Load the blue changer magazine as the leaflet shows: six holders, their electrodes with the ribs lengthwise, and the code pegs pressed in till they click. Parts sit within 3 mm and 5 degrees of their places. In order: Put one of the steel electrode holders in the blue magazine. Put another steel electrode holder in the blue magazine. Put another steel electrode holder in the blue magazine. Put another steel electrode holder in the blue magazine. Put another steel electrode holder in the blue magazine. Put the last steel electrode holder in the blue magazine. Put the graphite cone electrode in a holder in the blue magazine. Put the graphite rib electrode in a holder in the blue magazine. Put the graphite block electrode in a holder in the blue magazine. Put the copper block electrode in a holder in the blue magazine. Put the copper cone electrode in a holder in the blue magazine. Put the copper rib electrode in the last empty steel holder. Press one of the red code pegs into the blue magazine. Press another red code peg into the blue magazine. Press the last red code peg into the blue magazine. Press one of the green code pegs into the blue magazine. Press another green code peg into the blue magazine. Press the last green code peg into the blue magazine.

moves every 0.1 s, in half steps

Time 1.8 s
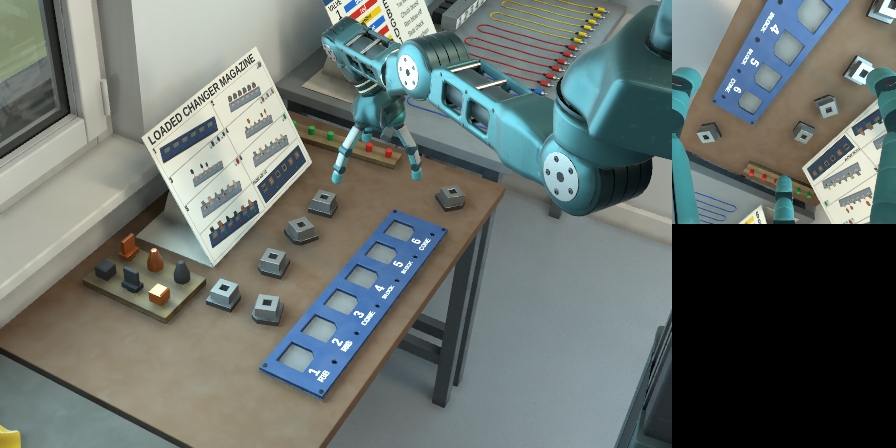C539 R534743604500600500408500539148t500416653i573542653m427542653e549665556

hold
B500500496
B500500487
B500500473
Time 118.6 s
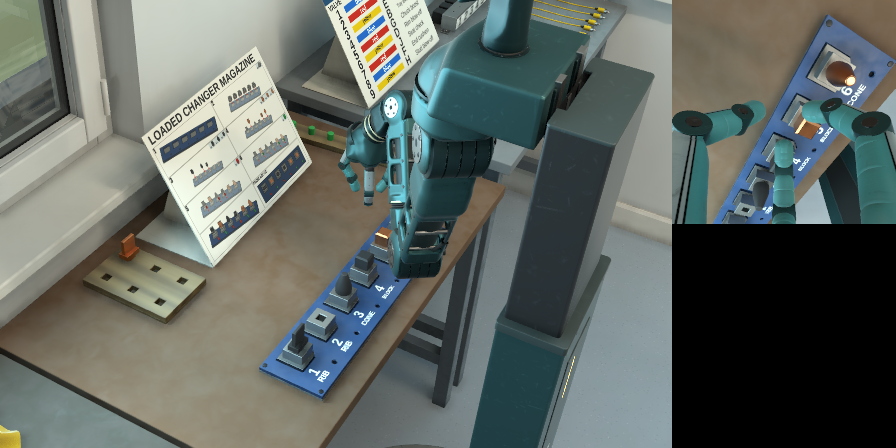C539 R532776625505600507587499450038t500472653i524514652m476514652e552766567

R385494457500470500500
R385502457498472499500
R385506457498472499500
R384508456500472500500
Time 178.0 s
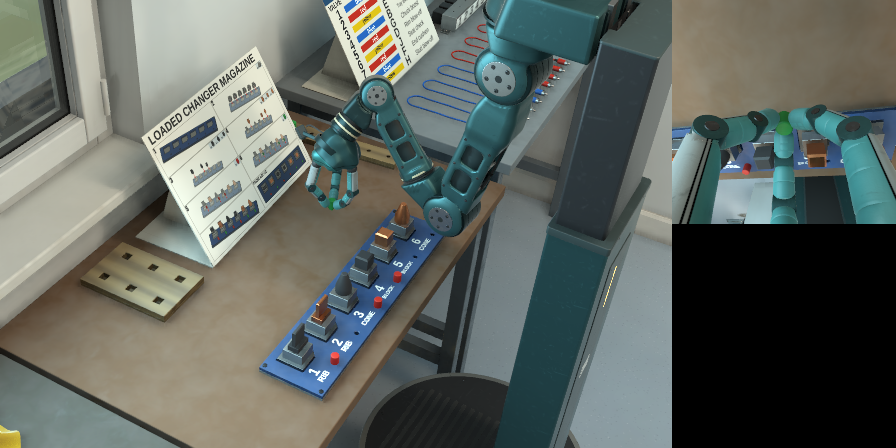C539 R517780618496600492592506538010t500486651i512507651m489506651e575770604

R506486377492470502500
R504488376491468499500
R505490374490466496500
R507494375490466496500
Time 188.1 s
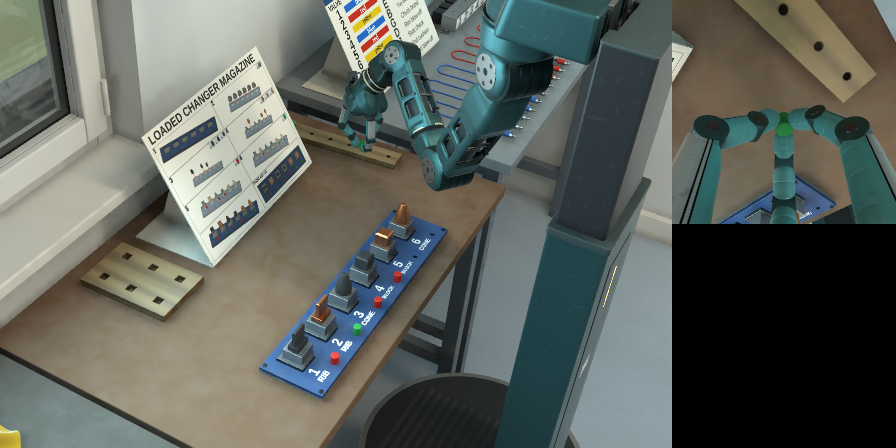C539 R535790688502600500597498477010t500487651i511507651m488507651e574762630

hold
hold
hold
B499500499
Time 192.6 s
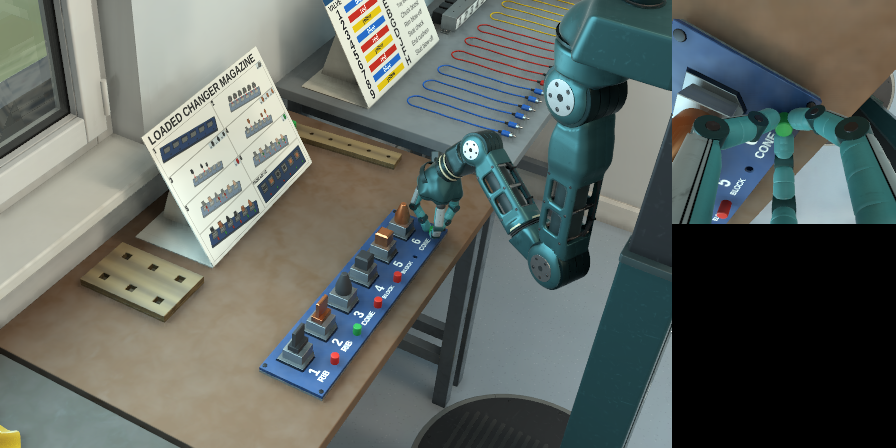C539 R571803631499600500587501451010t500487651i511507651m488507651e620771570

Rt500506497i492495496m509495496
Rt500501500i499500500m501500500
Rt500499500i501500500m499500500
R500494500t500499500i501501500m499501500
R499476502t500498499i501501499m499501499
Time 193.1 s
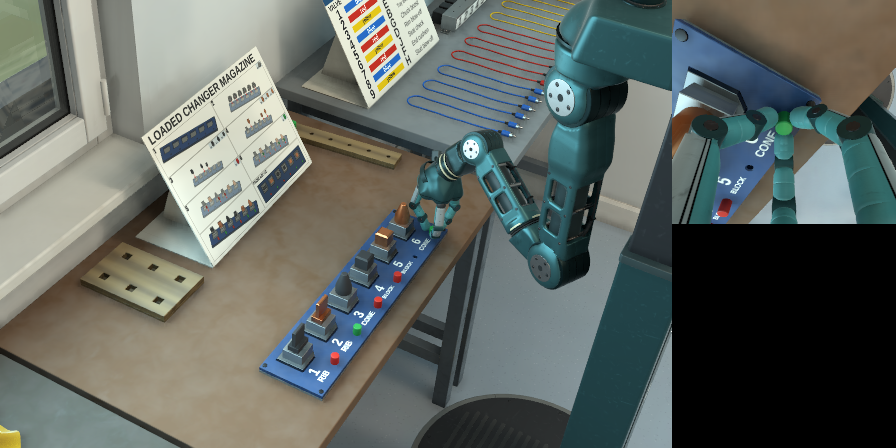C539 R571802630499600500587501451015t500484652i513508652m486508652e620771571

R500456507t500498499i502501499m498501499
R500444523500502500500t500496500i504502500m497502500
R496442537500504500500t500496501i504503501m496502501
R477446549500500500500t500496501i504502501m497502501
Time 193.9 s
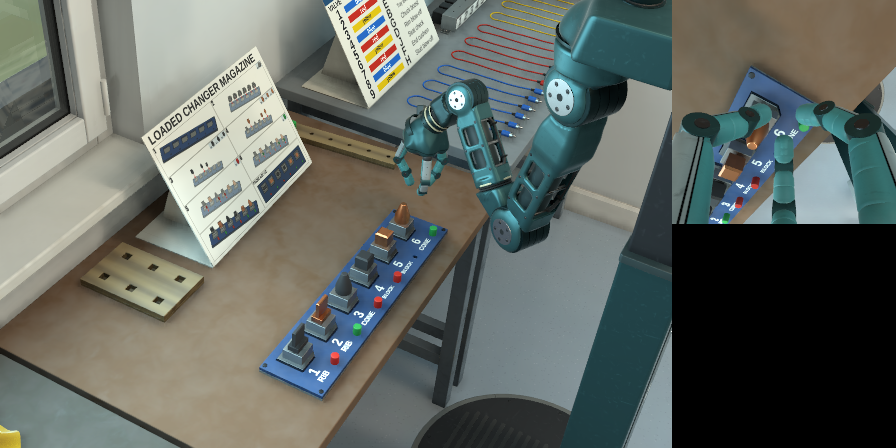C539 R563783645500600499588500453026t500478652i518511652m481511653e606769593

R494494506
hold
hold
B504500500
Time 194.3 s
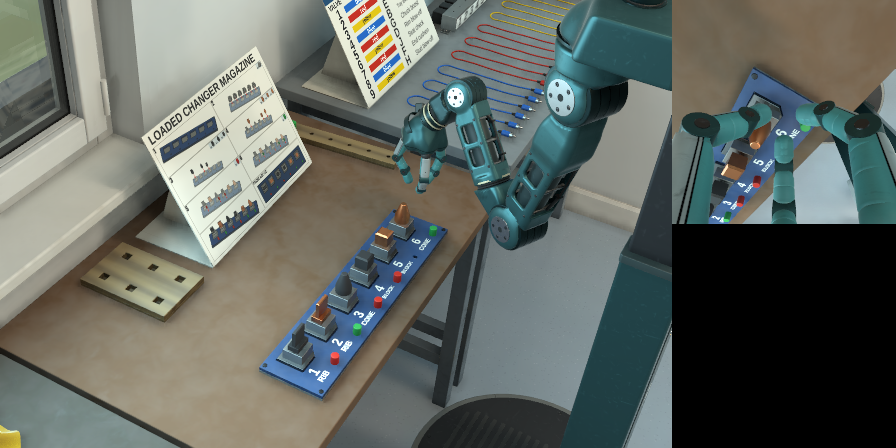C539 R563783645500600499588500453027t500478652i518511652m481511653e605769595

B514500500
B529500500
B543500500
B554500500
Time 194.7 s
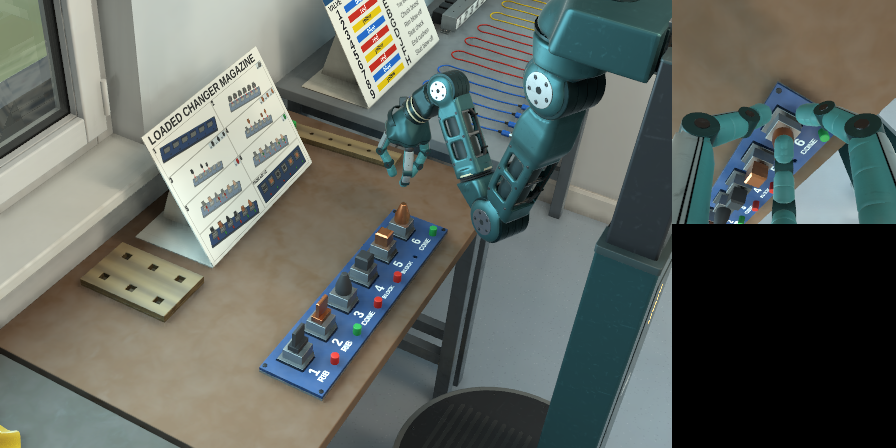C539 R552783651499600499588500453027t500478652i519511652m481511653e596769600

B560500501
B561500501
B556500501
B548500500
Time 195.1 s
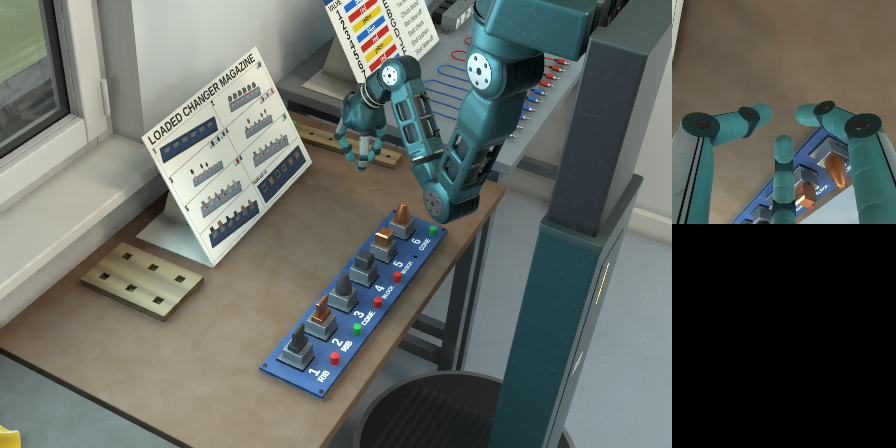C539 R530783664500600499589500454027t500478652i519511652m481511653e575769613

B535500500
B520500500
hold
hold
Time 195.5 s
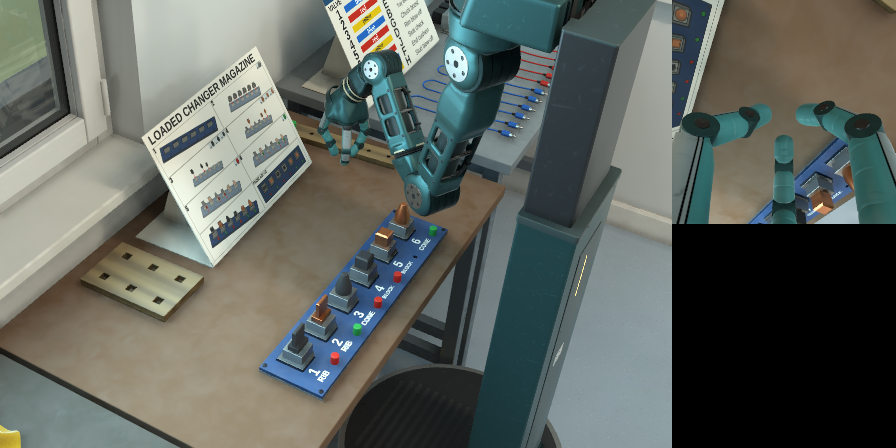C539 R524783668500600499589500454027t500478652i519511652m481511653e566769618

hold
hold
hold
R492506521
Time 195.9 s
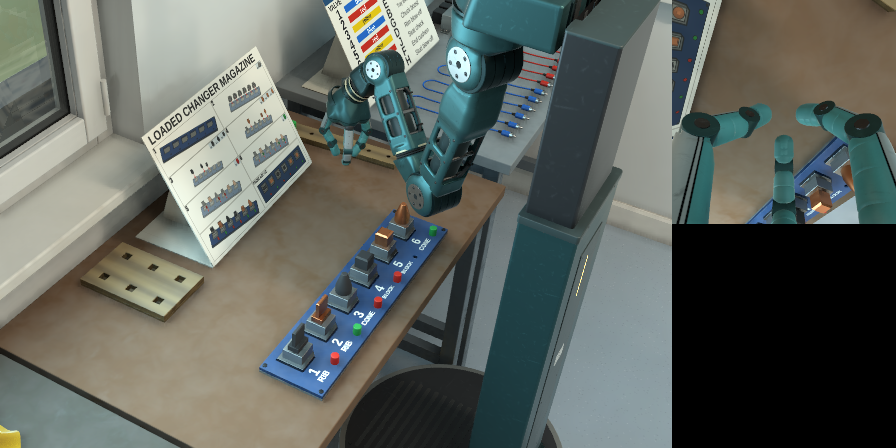C539 R524783668500600499589500454027t500478652i519511652m481511653e567769618

R485508543497500501500
R476514572496500502500
R468520598494502506500
R461522612496500507500
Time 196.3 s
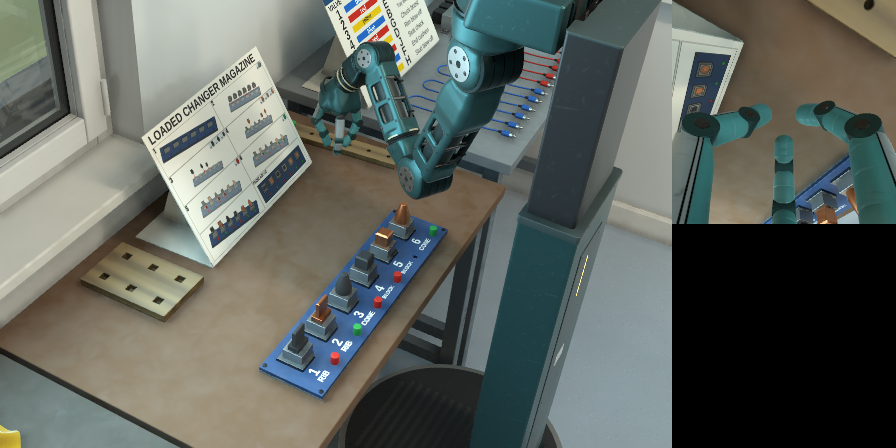C539 R519787684497600495588500453027t500478652i519511652m481511653e563766628

R455520615496496507500
R446518610500490504500
R441516607504488498500
R437514607511486490500
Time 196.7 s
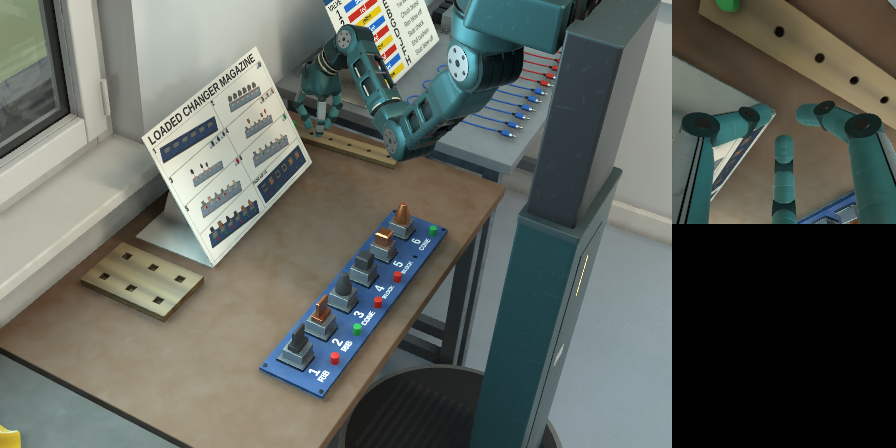C539 R507791707498600494591499459027t500478652i519511652m481511653e555756645

R435510606515486488500
R436512592511492493500
R445514574506500501500
R464522546504504505500
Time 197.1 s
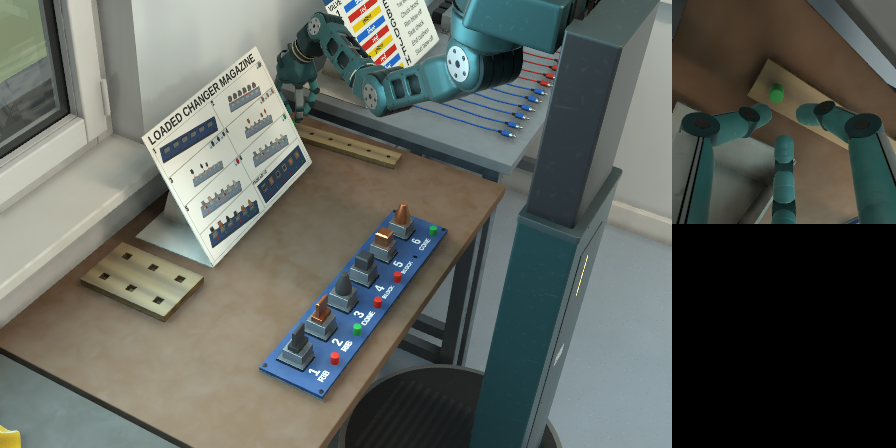C539 R496794724502600499593498463027t500478652i519511652m481511653e544739660

R483528524501504506500
R493522507
hold
hold
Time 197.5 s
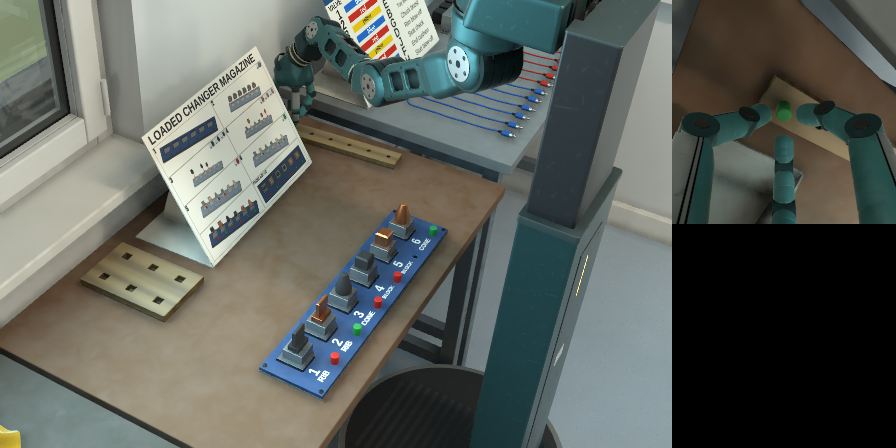C539 R494797726500600499592499462027t500478652i519511652m481511653e543735662

hold
R500510500502500501500
R499522502503500502500
R500528500
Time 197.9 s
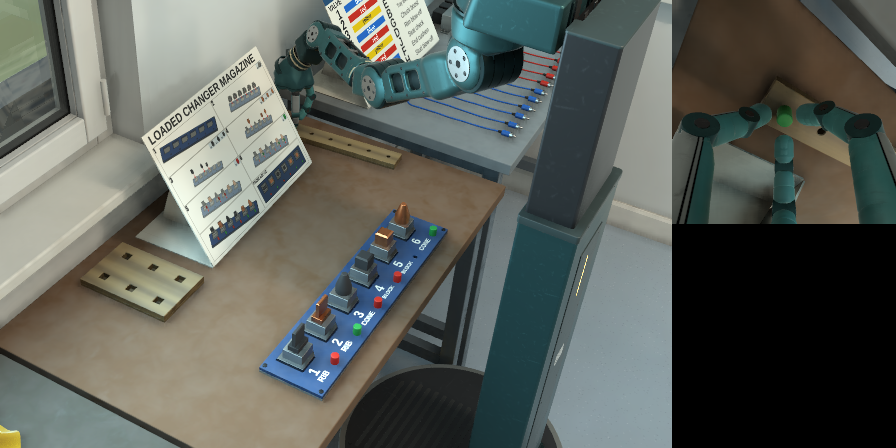C539 R494800726499600501592501462027t500478652i519511652m481511653e543736662

R498524499
R498514499
R500504500
hold
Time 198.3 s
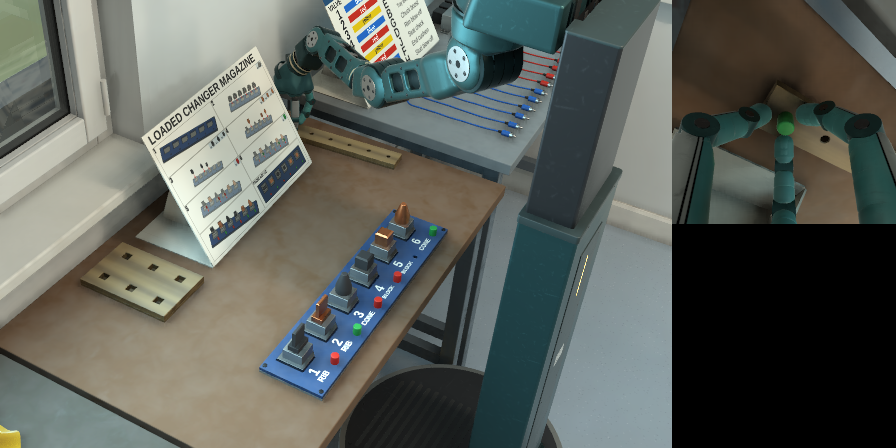C539 R494802726499600501592501462027t500478652i519511652m481511653e543735662

hold
Rt500502500i498499500m503498500
Rt500508500i494496500m508496500
Rt500505500i497498500m503498499
Rt500505498i494496497m507496496
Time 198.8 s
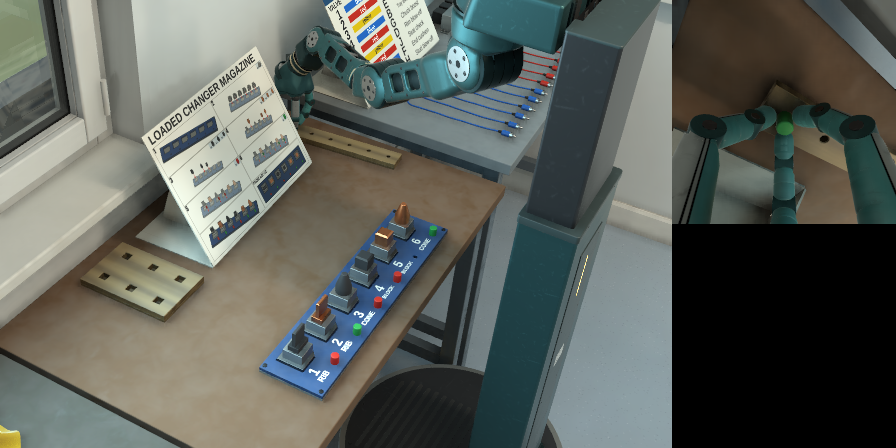C539 R494802726499600501592501462016t500484652i515509652m486508653e543736662

Rt500501500i499499500m502499500
Rt500504501i497498501m502499501
Rt500502499i497498499m502499499
Rt500507496i490494494m510495494
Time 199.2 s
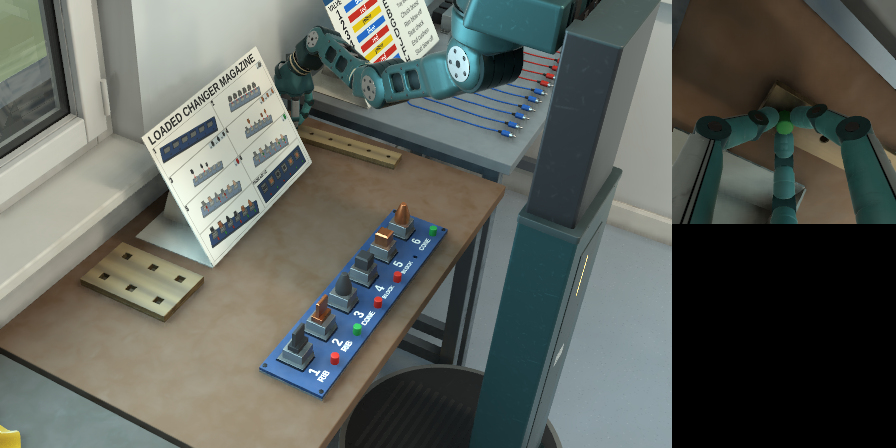C539 R494802726499600501592501462013t500486653i513508653m487507652e543736662

Rt500512492i484491489m516491489
Ri484491490
hold
R500498500
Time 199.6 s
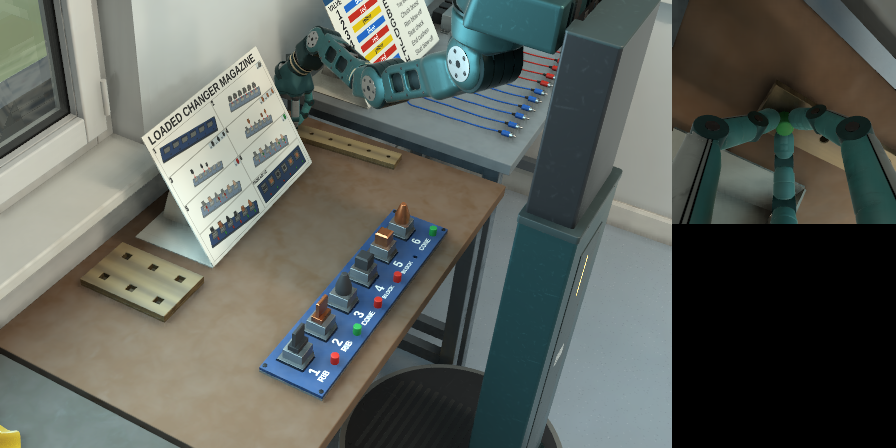C539 R494802726499600501592501462010t500487651i512507651m489507651e543736662

R500494500
R500482500
R500472500
R500462496500498500500
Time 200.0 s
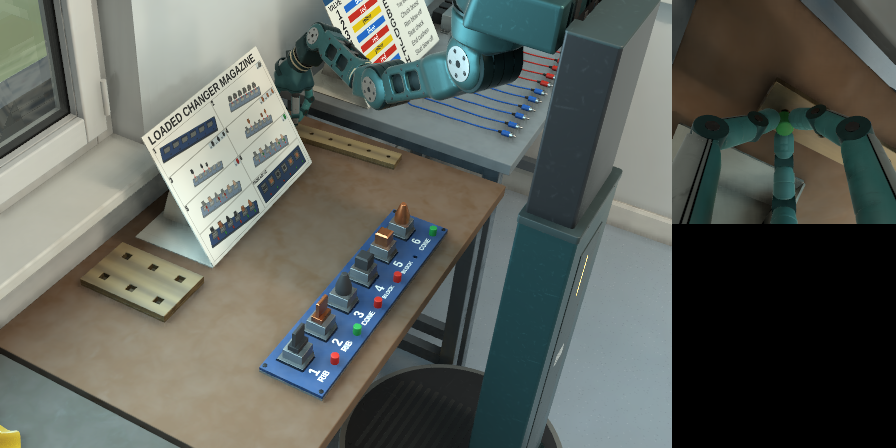C539 R494799726499600501592501462010t500487651i512507651m489507651e543736661

R505456489
R518454471497496498500
R533454450494492499500
R546450430493490503500
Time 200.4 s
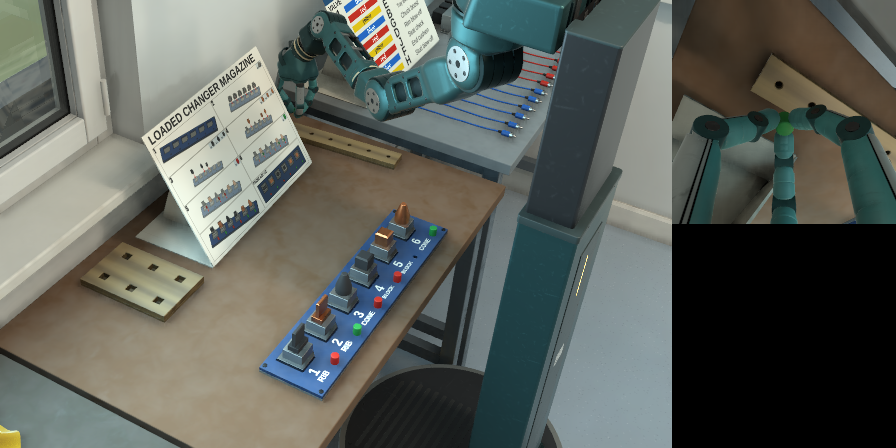C539 R497790721500600500594500465010t500487651i512507651m489507651e546742658

R554446416492490505500
R555446407492488505500
R548448403494484501500
R539454402498478499500
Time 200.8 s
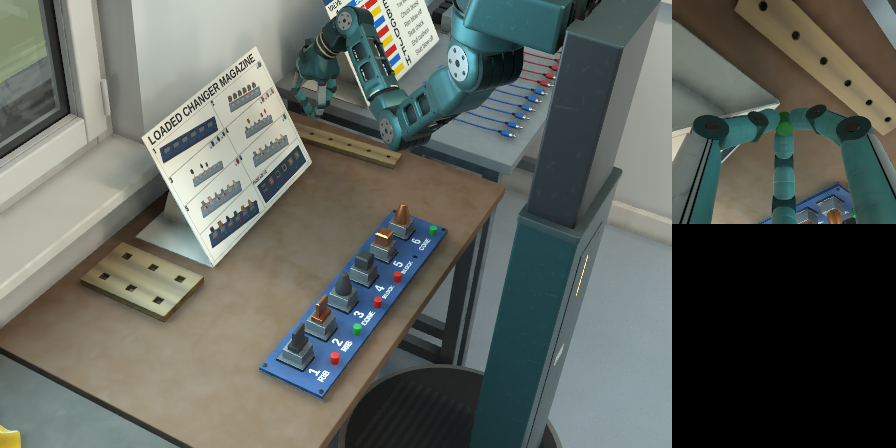C539 R508779702496600497596503473010t500487651i512507651m489507651e553753648

R532460407502472497500
R523470425503476495500
R515478448502484497500
R507488474
